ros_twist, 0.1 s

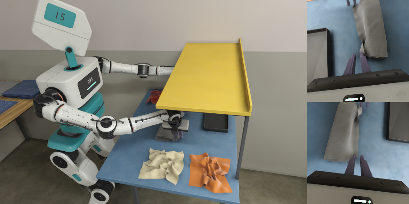R 608 22 31, 1 44 -90, 100 -1 0, 18. L 610 279 31, 0 -44 -90, -100 -1 0, 18. Base. Camera 793 -906 841, -27 81 -52, 96 27 -9

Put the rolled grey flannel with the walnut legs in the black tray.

right_twist: {linear: {x: 0.029, y: -0.001, z: 0.002}, angular: {x: 0.03, y: -0.02, z: -0.34}}
right_gripper: {position: 0.018}
left_twist: {linear: {x: 0.029, y: 0.005, z: 0.000}, angular: {x: -0.02, y: 0.00, z: 0.32}}
left_gripper: {position: 0.018}
cmd_vel: {linear: {x: 0.000, y: 0.000}, angular: {z: 0.00}}
